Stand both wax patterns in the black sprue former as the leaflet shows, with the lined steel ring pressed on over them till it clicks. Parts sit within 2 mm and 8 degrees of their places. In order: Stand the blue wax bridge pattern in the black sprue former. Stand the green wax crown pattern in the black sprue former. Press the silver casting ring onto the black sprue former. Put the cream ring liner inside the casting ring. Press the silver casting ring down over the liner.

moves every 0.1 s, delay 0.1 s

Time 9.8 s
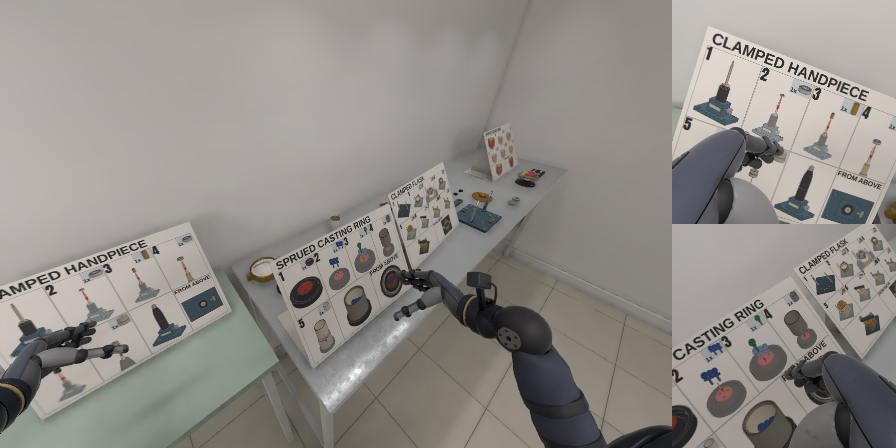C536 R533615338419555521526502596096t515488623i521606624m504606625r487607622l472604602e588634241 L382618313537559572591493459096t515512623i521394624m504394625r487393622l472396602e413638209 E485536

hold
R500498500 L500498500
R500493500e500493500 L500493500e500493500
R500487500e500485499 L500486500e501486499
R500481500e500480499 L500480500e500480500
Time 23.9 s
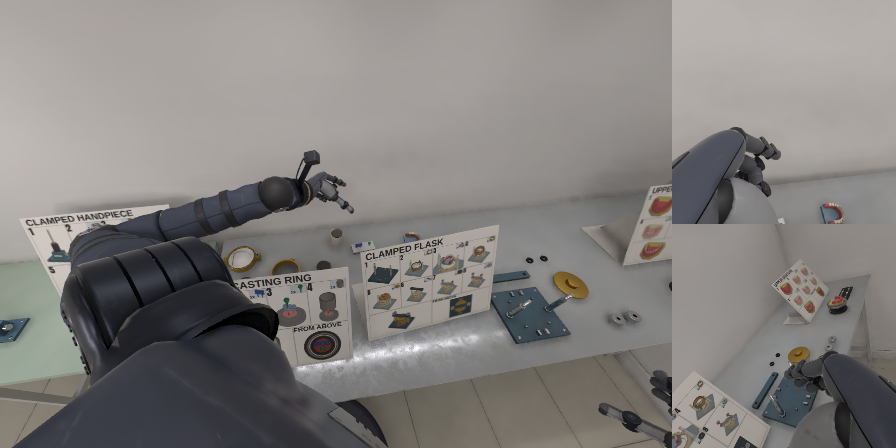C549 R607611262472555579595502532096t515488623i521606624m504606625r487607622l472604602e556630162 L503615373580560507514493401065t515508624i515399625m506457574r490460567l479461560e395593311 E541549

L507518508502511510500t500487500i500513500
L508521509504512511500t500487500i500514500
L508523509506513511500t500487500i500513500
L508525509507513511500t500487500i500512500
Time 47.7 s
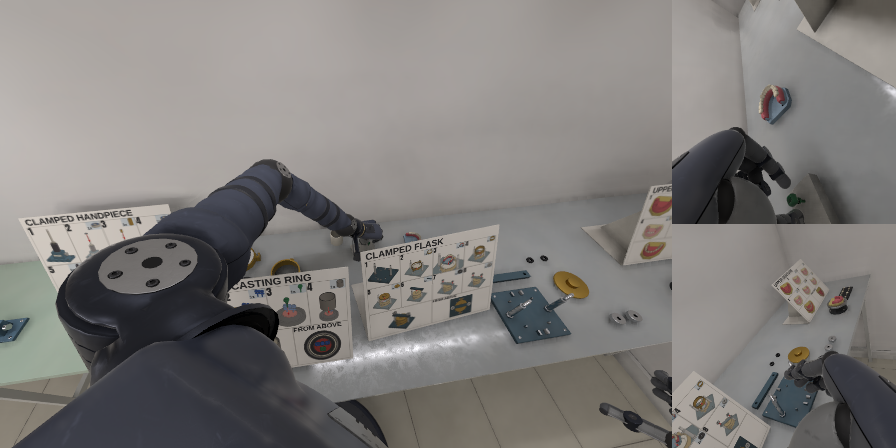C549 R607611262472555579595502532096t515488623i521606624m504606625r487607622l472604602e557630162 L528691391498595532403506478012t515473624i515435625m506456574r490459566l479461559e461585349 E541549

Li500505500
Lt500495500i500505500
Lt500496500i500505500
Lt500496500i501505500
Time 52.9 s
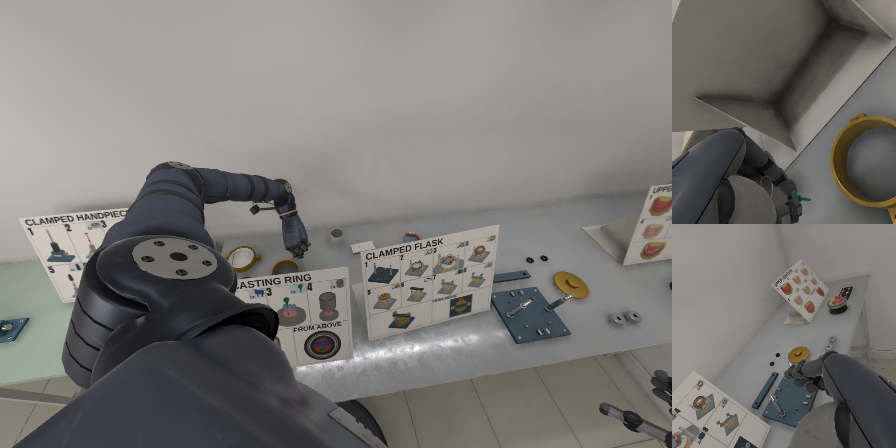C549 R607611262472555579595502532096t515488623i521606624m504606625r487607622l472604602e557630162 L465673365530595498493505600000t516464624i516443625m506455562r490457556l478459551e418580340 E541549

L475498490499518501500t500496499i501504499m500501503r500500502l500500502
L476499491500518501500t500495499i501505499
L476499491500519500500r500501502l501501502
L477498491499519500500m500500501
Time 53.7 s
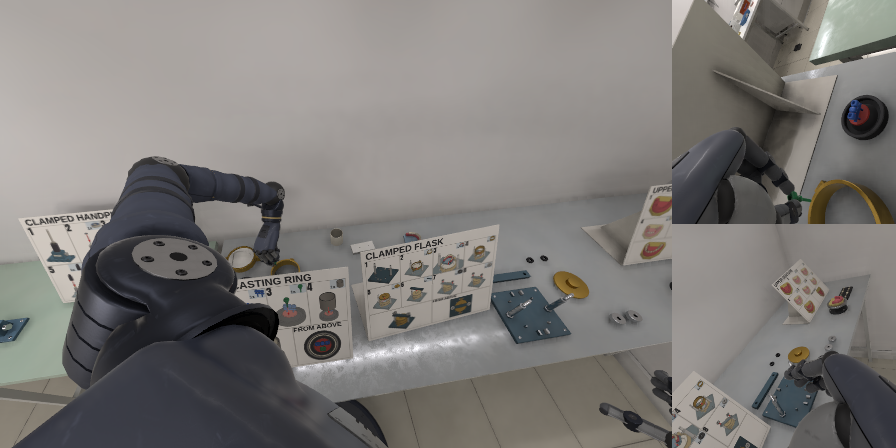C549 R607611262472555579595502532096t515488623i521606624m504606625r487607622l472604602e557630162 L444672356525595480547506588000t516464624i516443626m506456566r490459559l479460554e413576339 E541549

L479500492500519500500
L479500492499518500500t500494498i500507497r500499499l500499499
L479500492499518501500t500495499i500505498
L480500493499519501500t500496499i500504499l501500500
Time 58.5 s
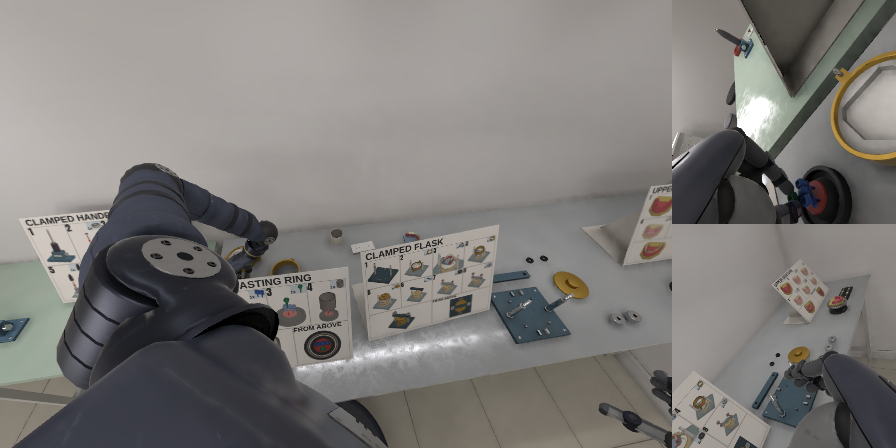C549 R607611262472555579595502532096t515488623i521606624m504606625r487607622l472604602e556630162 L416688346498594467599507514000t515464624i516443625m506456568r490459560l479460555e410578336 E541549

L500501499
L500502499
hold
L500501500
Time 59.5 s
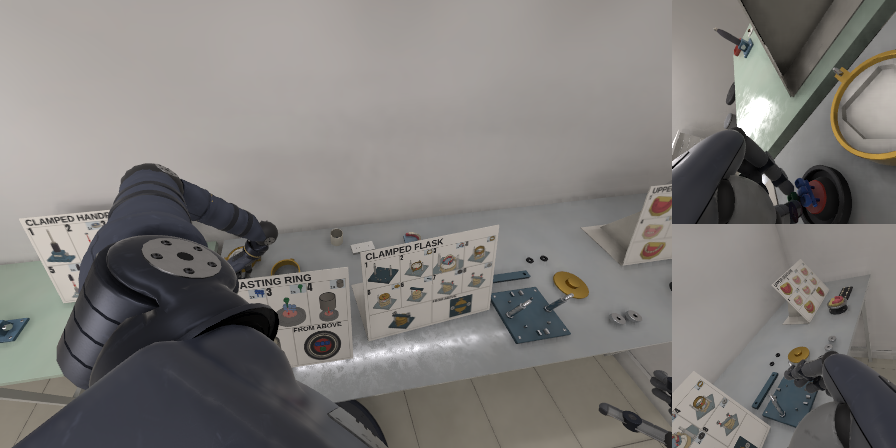C549 R607611262472555579595502532096t515488623i521606624m504606625r487607622l472604602e556630162 L416689346498594467599507514000t515464624i516443625m506456568r490459560l479460555e411578336 E541549

hold
hold
L500498500
L500496500
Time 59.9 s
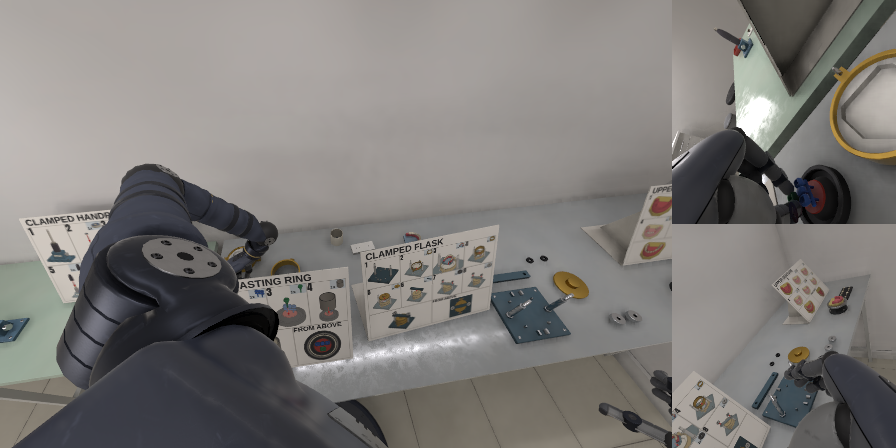C549 R607611262472555579595502532096t515488623i521606624m504606625r487607622l472604602e556630162 L416689346498594467599507514000t515464624i516443625m506456568r490459560l479460555e411578336 E541549

hold
hold
L500501499
L500502499
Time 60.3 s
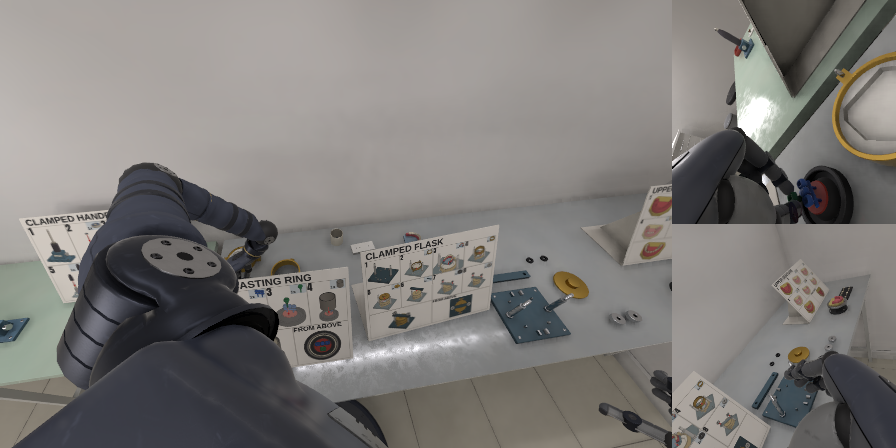C549 R607611262472555579595502532096t515488623i521606624m504606625r487607622l472604602e557630162 L416688346498594467599507514000t515464624i516443625m506456568r490459560l479460555e410578336 E541549

hold
L499501500
hold
L500500500
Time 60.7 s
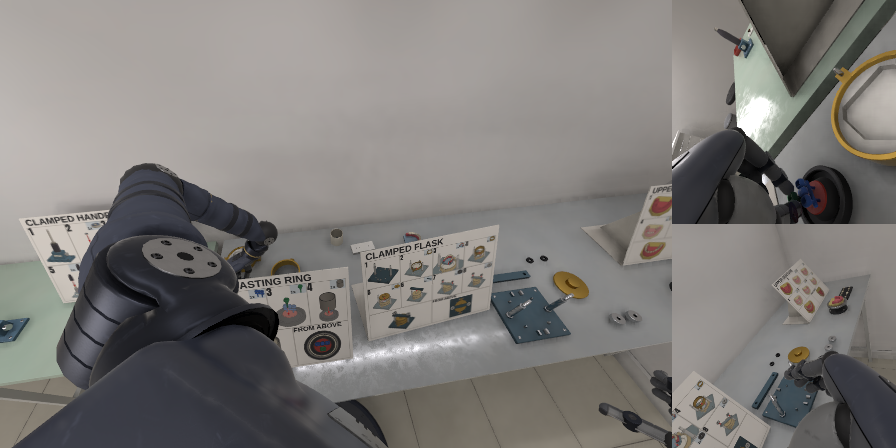C549 R607611262472555579595502532096t515488623i521606624m504606625r487607622l472604602e556630162 L416689346498594467599507514000t515464624i516443625m506456568r490459560l479460555e410578336 E541549

hold
hold
L500501500
L500503500
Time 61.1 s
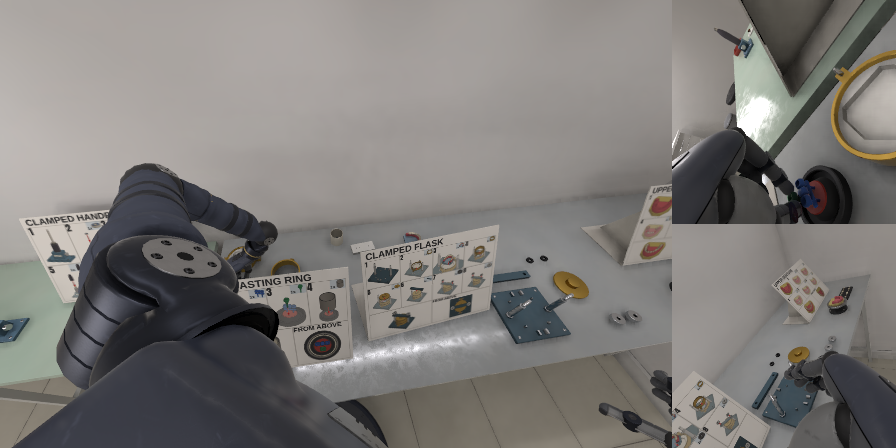C549 R607611262472555579595502532096t515488623i521606624m504606625r487607622l472604602e556630162 L416689346498594467599507514000t515464624i516443625m506456568r490459560l479460555e410578336 E541549

L500504500
hold
L500501500
Lt499496499i501504499
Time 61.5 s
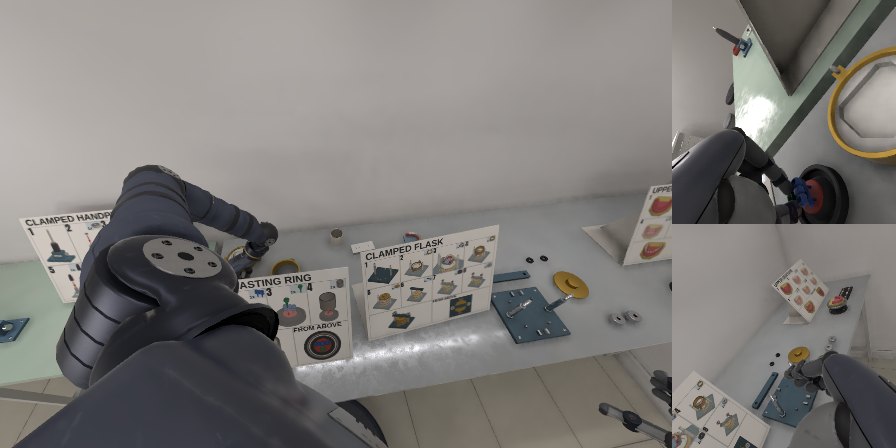C549 R607611262472555579595502532096t515488623i521606624m504606625r487607622l472604602e556630162 L416690346498594467599507514000t515464624i516443625m506456568r490459560l479460555e411579336 E541549

hold
hold
Lt500498499i500502499
Lt501500500i499500500
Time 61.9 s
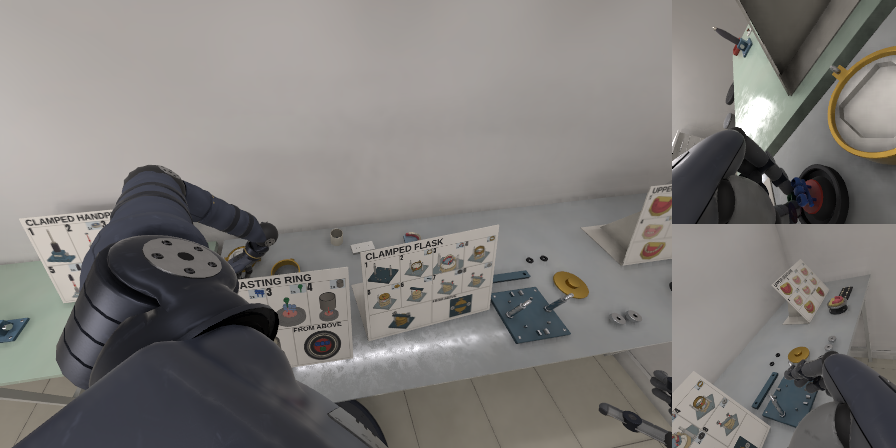C549 R607611262472555579595502532096t515488623i521606624m504606625r487607622l472604602e556630162 L416690346498594467599507514000t514464624i516443626m506456568r490459560l479460555e411579336 E541549

Lt501502500i500498500
Lt501503500i500497500
Lt500504500i499496500
Lt500505500i499495500m500500502r500500501l500500501
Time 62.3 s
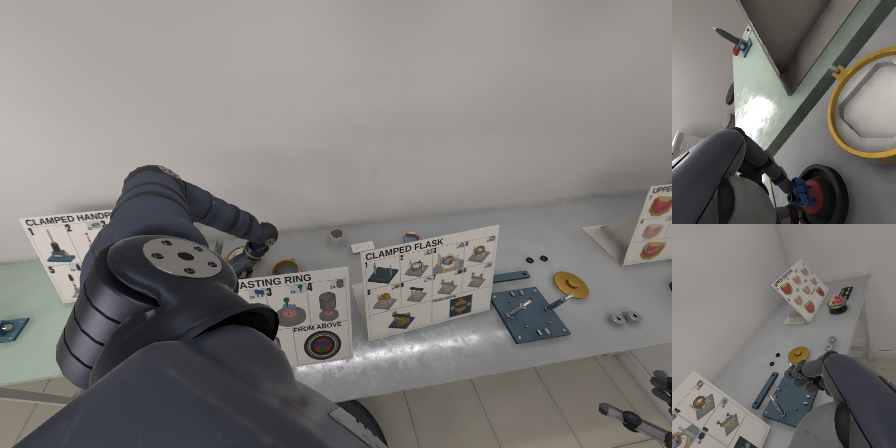C549 R607611262472555579595502532096t515488623i521606624m504606625r487607622l472604602e556630162 L416690346498594467599507514004t515467624i516440625m506456568r490459560l479460555e411579336 E541549

Li499496500r500501503l500501502
Lm500500502r500502503l500501503
Lm500500502r500501503
Li500499500m500500502l500500502
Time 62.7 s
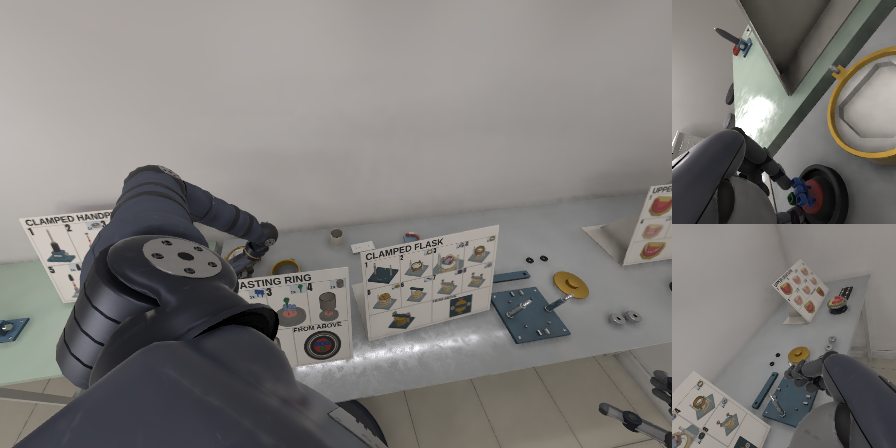C549 R607611262472555579595502532096t515488623i521606624m504606625r487607622l472604602e556630162 L416690346498594467599507514010t515471624i515436625m507456570r490460563l479461557e411579336 E541549

Lm500500502r500500502l500500502
Lm500500502
Lr500500501
Lm500500502
hold
L501493500500499500500t500508500i500492500
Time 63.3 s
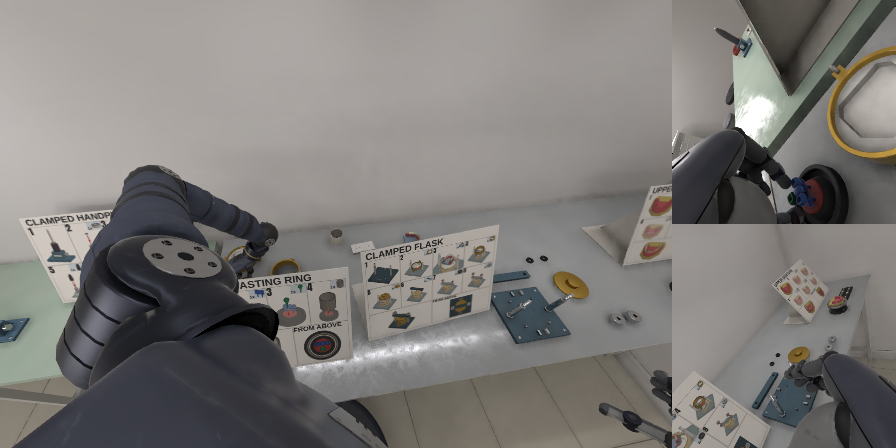C549 R607611262472555579595502532096t515488623i521606624m504606625r487607622l472604602e556630162 L416690346498594467599507514010t515471624i515435625m507456574r490460566l479461559e411579336 E541549

L502482500500498500500t500517500i500483500
L506479500500493499500t500523500i500478500
L512484500501487499500i500484500
L518490502501484499500
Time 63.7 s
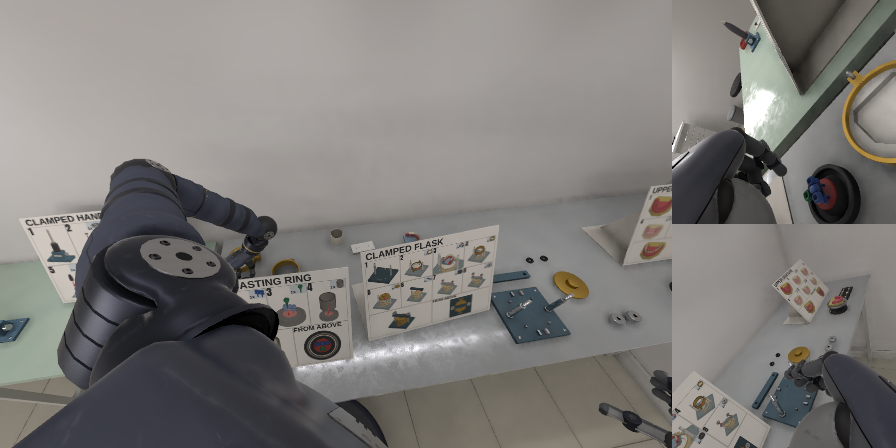C549 R607611262472555579595502532096t515488623i521606624m504606625r487607622l472604602e557630162 L419683346503595468597506525042t515492625i515414626m507456574r490460566l479461559e408575336 E541549

L521494502501483499500
L524495501501482499500
L524495500500481499500
L525496501500481499500
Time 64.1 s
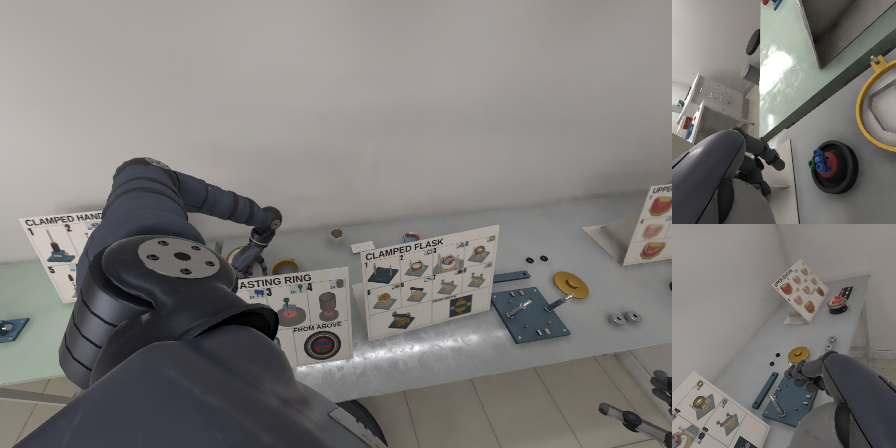C549 R607611262472555579595502532096t515488623i521606624m504606625r487607622l472604602e556630161 L429680347512595471586504550047t515495624i515412626m507456574r490460566l479461559e410575336 E541549

L526496500501482499500
L527496500501482499500
L528496500501482499500
L529496501501481499500
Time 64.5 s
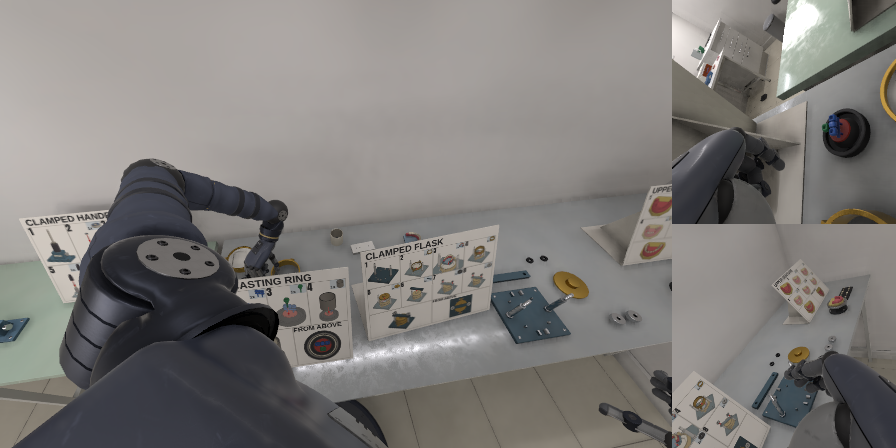C549 R607611262472555579595502532096t515488623i521606624m504606625r487607622l472604602e557630162 L440679347519595476572503570047t515495624i515412626m507456574r490460566l479461559e412577337 E541549

L529496500501481499500
L528497500500482499500
L528497499500482499500
L529497499501482499500
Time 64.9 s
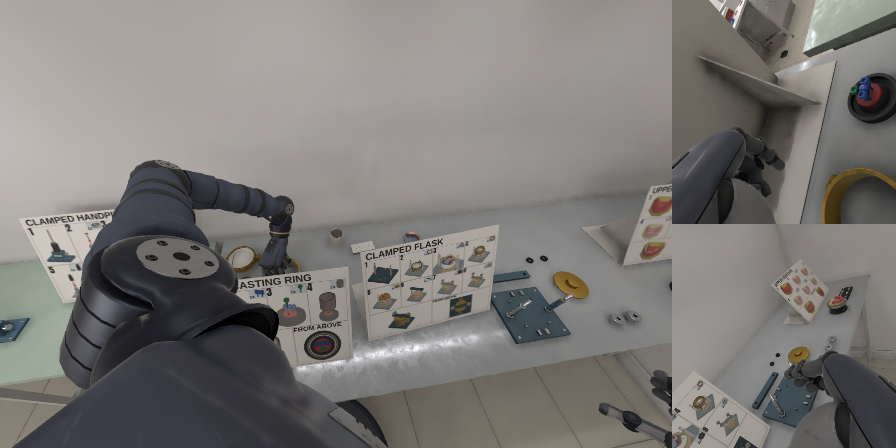C549 R607611262472555579595502532096t515488623i521606624m504606625r487607622l472604602e556630162 L454677348527595485546502589047t515495624i515412626m507456574r490460566l479461559e414578338 E541549

L529497500501482499500
L529497500500481499500
L529497499500481499500
L528498499500482499500
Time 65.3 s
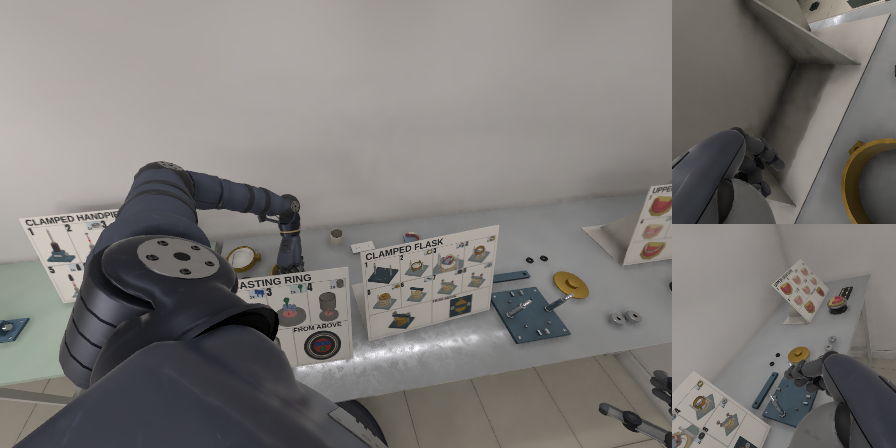C549 R607611262472555579595502532096t515488623i521606624m504606625r487607622l472604602e556630162 L467676348530595493520501598047t515495624i515412626m507456574r490460566l479461559e415579339 E541549

L527498499500482499500e503500502
L527498499501482499500e502498502
L526498499501482499500
L525499499500481499500
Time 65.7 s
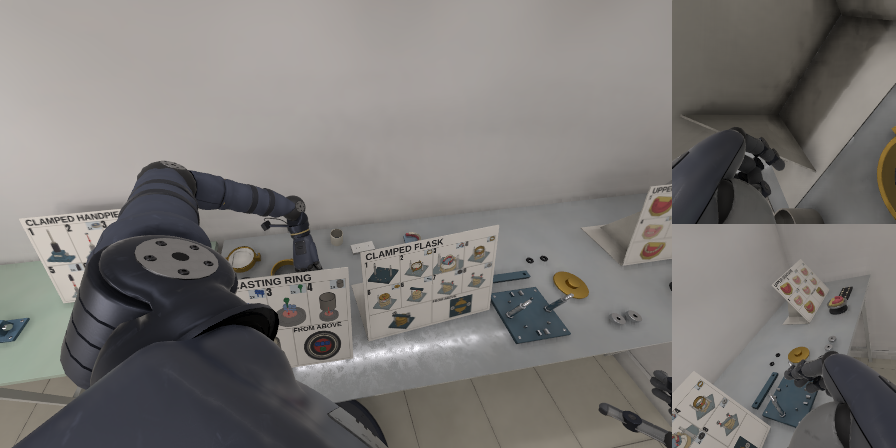C549 R607611262472555579595502532096t515488623i521606624m504606625r487607622l472604602e556630162 L479675348532595503492500600047t515495624i515412626m507456574r490460566l479461559e415579339 E541549

L524500499500481499500
L523501499501482499500
L522501499501482499500
L519503500500483499500
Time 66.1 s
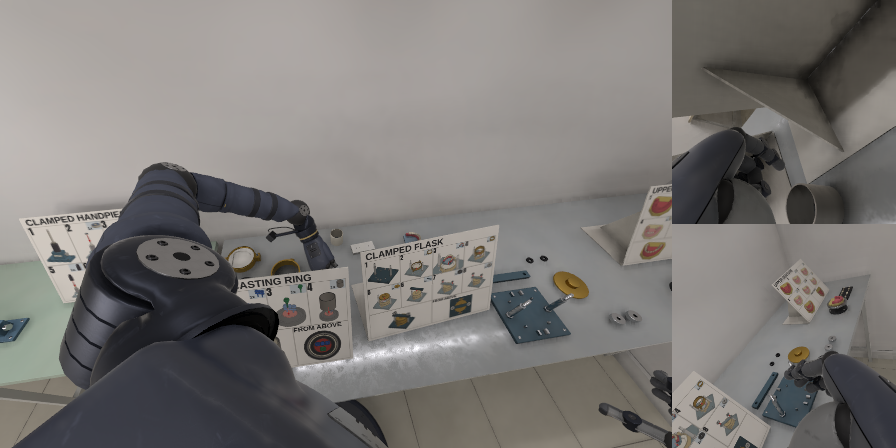C549 R607611262472555579595502532096t515488623i521606624m504606625r487607622l472604602e556630162 L490676348530595512464499593047t515495624i515412626m507456574r490460566l479461559e416580339 E541549

L516505500500484498500
L512508499501487498500
L508511499501490499500
L504510500500493500500
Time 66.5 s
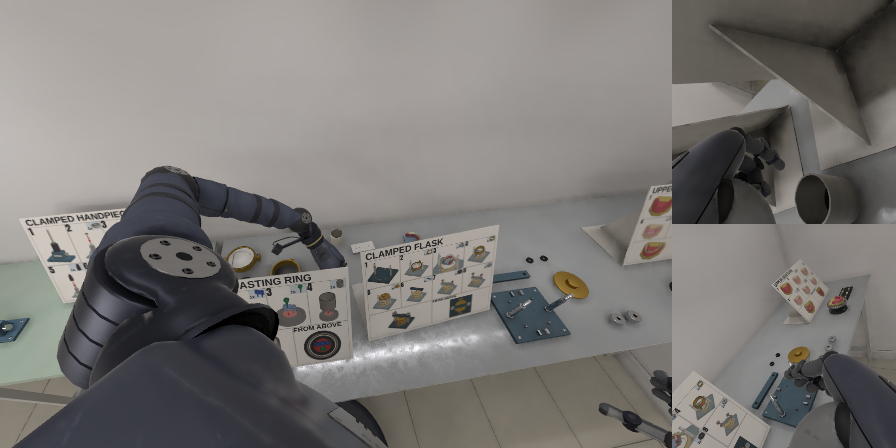C549 R607611262472555579595502532096t515488623i521606624m504606625r487607622l472604602e556630162 L495679349529594519446500584047t515495624i515412626m507456574r490460566l479461559e416582339 E541549

L502505500
hold
L500500499
hold
hold
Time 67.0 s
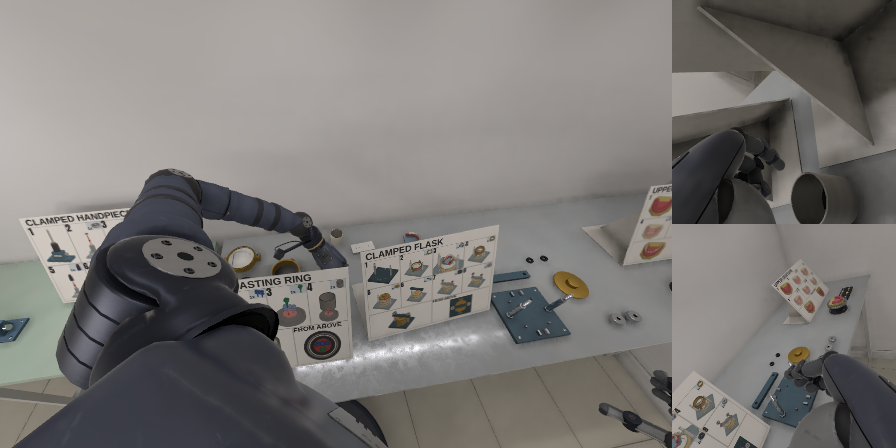C549 R607611262472555579595502532096t515488623i521606624m504606625r487607622l472604602e556630162 L496680348528594519444500583047t515495624i515412626m507456574r490460566l479461559e416583338 E541549

L500510500
L500520500
L499523500
L499520500
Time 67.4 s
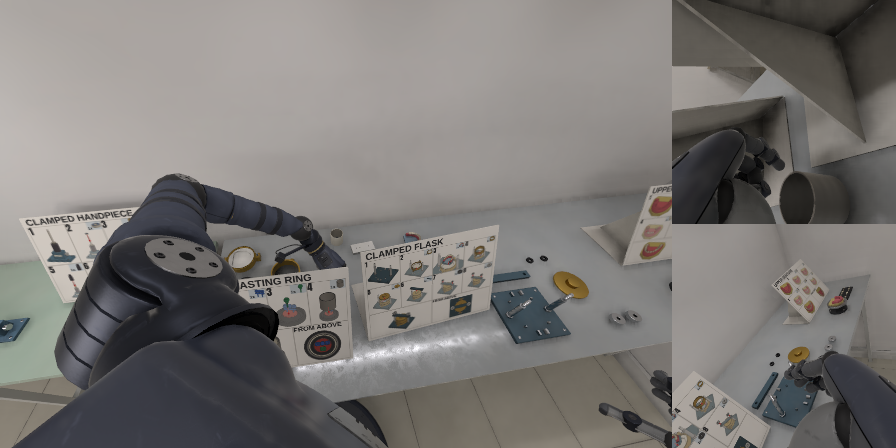C549 R607611262472555579595502532096t515488623i521606624m504606625r487607622l472604602e556630162 L495687348528594519444500583047t515495624i515412626m507456574r490460566l479461559e419587338 E541549

L500514500
L500509500
L500505500
L500502500
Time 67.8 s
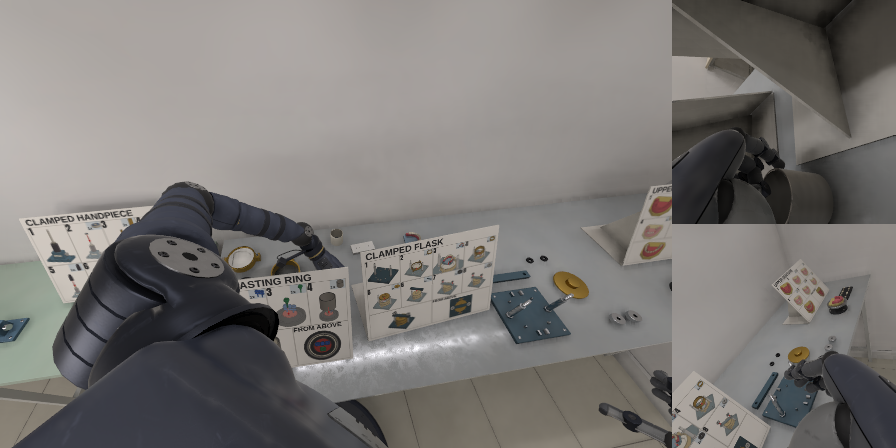C549 R607611262472555579595502532096t515488623i521606624m504606625r487607622l472604602e556630162 L495692348528594519444500583047t515495624i515412626m507456574r490460566l479461559e421590338 E541549

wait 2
L500500500t500495500i500504500
hold
L500500500500500499500t500495500i500504500
Lt500496500i500504500
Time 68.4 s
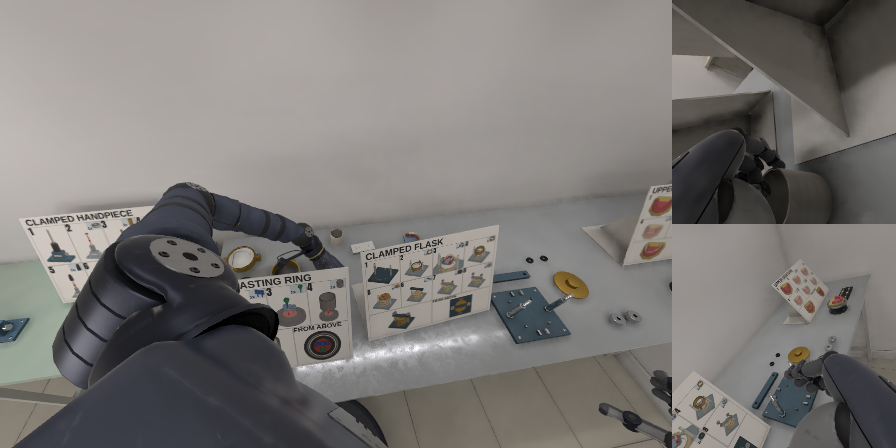C549 R607611262472555579595502532096t515488623i521606624m504606625r487607622l472604602e556630162 L495692349528594519444500583041t515491624i515415626m507456574r490460566l479461559e421590338 E541549

Lt500496500i500504500
Lt500496500i500504500
Lt500501500i500505500
Li500505500
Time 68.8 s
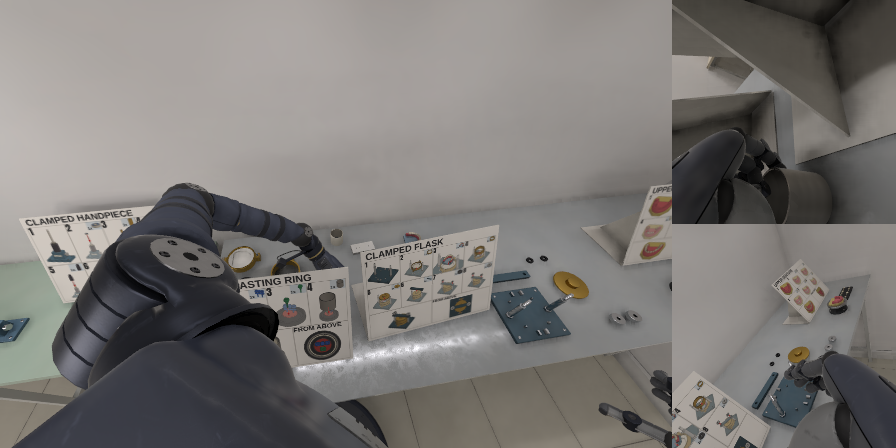C549 R607611262472555579595502532096t515488623i521606624m504606625r487607622l472604602e556630162 L495692348529594519444500583036t515489624i515420626m507456574r490460566l479461559e421591337 E541549

Lt500494500i500506500m500501499
Lt501485499i501511499m500500497r500500498l500500498
Lt502478497i502516497r500500497l501500497
Lt501480497m500500497
L500498500t501479497i502520496m500500497r500500497l501499497
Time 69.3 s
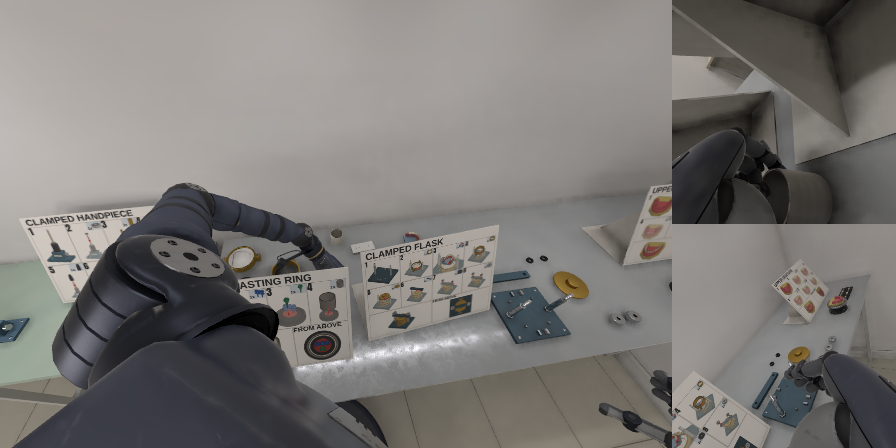C549 R607611262472555579595502532096t515488623i521606624m504606625r487607622l472604602e556630162 L495692349529594519444500583033t515487624i515422626m507456571r490460563l479461557e421591337 E541549

L500494499m500500497r500500497
L500489500m500500497l500500498
L500486500m500500497r500500497l500500498
L500487500
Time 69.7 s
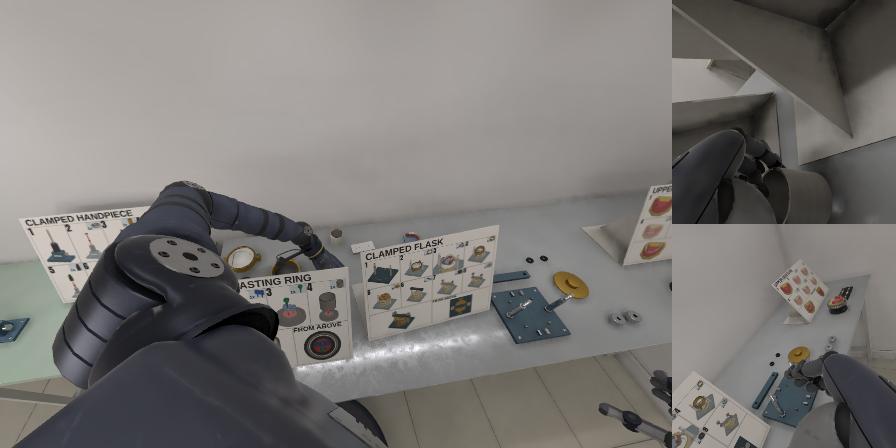C549 R607611262472555579595502532096t515488623i521606624m504606625r487607622l472604602e556630162 L495689348529594519444500583033t515487624i516422626m507456568r491460560l479460554e419588338 E541549

L500493500m500500497r500499497l500499498
hold
hold
L492490501500498500500m500499498r499499499l500499499
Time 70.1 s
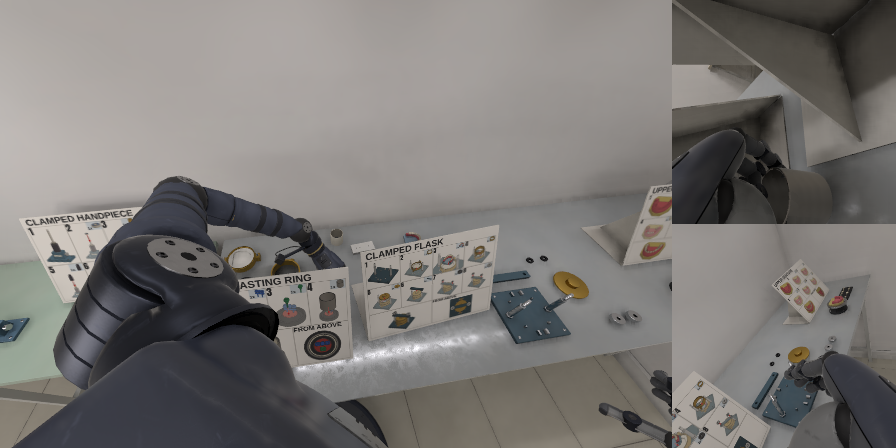C549 R607611262472555579595502532096t515488623i521606624m504606625r487607622l472604602e556630162 L495687348529594519444500583033t515487624i516422626m507456565r491460557l479459552e418587338 E541549

L481481502500496500500
L468479501500495500500
L459482499500494500500r500498499
L454483498500493500500
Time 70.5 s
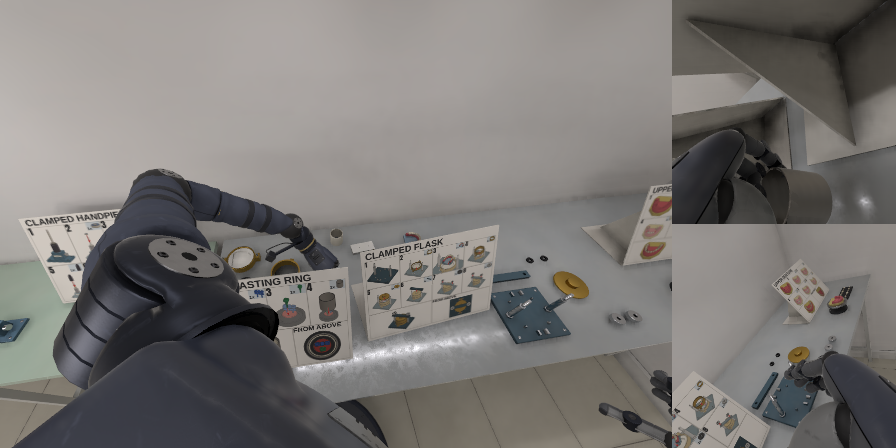C549 R607611262472555579595502532096t515488623i521606624m504606625r487607622l472604602e556630162 L485680349527594521439500579033t515486624i516422626m507455563r490459557l478458551e408577334 E541549

L452484498500493500500
L451486498500493500500
L451487498500493500500
L450489497499493500500
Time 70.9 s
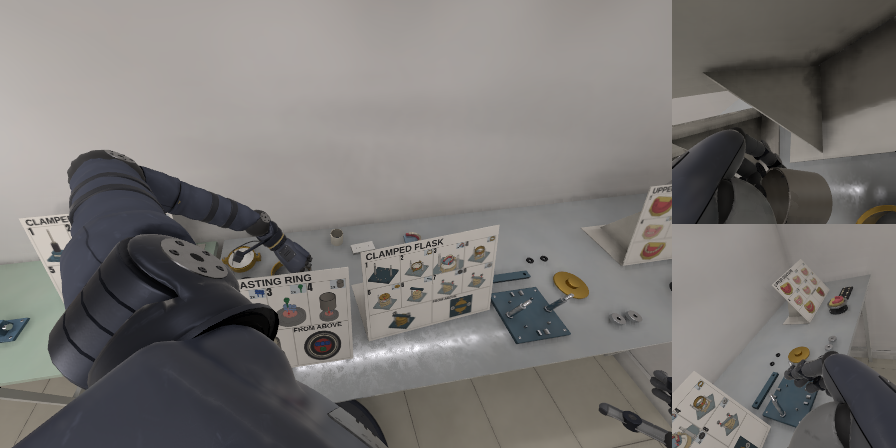C549 R607611262472555579595502532096t515488623i521606624m504606625r487607622l472604602e556630162 L464673348525594524431500572033t515486624i516422626m507455563r490457556l478458551e398563328 E541549

L449491497499493500500
L449494498500493500500
L449496498500492500500
L449500499500492499500
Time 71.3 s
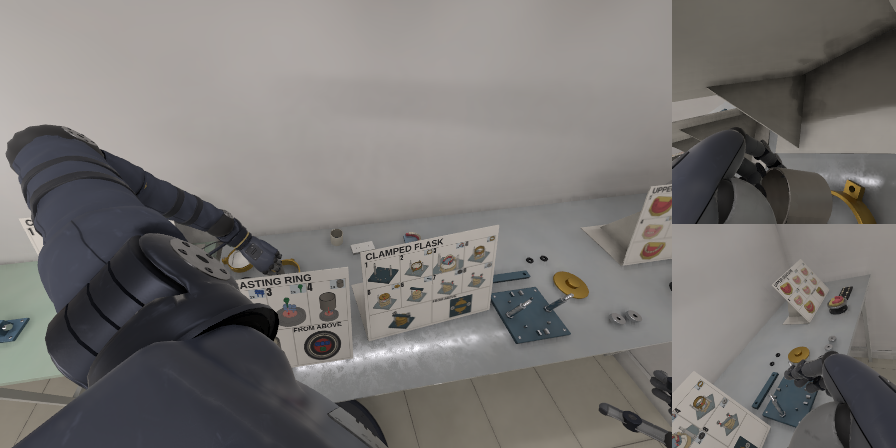C549 R607611262472555579595502532096t515488623i521606624m504606625r487607622l472604602e557630162 L444670347523594526424500565033t515486624i516422626m507455563r490457556l478458551e395554325 E541549

L450505500500492500500
L457511501500493500500
L464516502500494500500
L477520502500495500500
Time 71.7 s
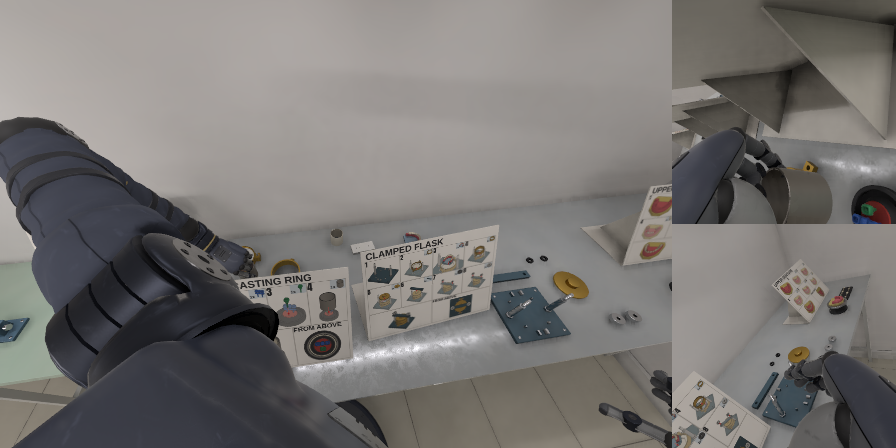C549 R607611262472555579595502532096t515488623i521606624m504606625r487607622l472604602e557630162 L423672347520594528417501556033t515487624i516422626m507455563r490457556l478458551e394552324 E541549

L487520501
L495513500
hold
hold
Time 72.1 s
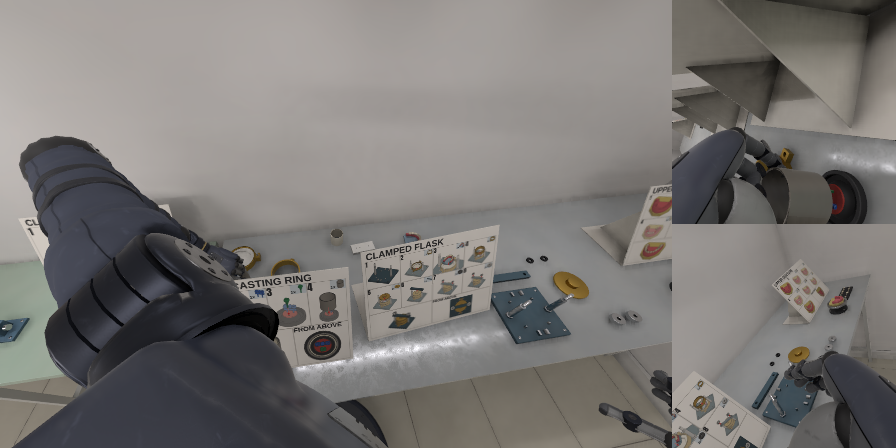C549 R607611261472555579595502532096t515488623i521606624m504606625r487607622l472604602e557629161 L416680348519594529415501552033t515487624i516422626m507455563r490457556l478458551e395560326 E541549

hold
L500506499
L500513499499499501500
L500516499
